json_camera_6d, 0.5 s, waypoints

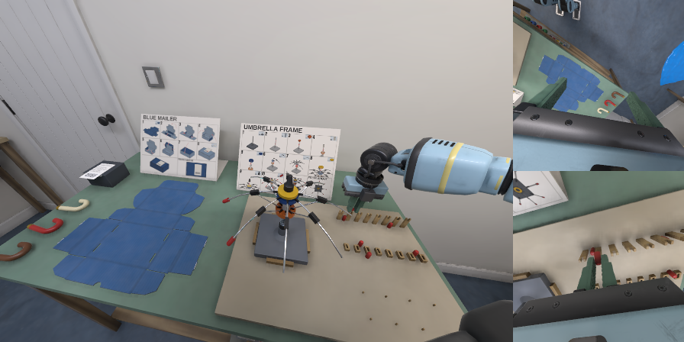R 338 130 598, -1 81 59, 99 10 -13, 12. L -513 7 101, 0 81 59, -98 13 -17, 110. Base. Head -12 36. Camera 1357, 0 -81 -59
{"right": {"position": [0.338, 0.130, 0.598], "rotation": [0.164, -0.578, 0.799, 0.986, 0.102, -0.128], "gripper": 0.012}, "left": {"position": [-0.513, 0.007, 0.101], "rotation": [0.213, 0.572, -0.792, -0.977, 0.125, -0.172], "gripper": 0.110}, "base": [0.000, 0.000, 0.000], "head": [-0.213, 0.626]}

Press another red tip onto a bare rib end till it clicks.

{"right": {"position": [0.336, 0.150, 0.595], "rotation": [0.167, -0.576, 0.800, 0.986, 0.104, -0.131], "gripper": 0.010}, "left": {"position": [-0.513, 0.006, 0.102], "rotation": [0.213, 0.571, -0.793, -0.977, 0.126, -0.172], "gripper": 0.110}, "base": [0.000, 0.000, 0.000], "head": [-0.212, 0.625]}
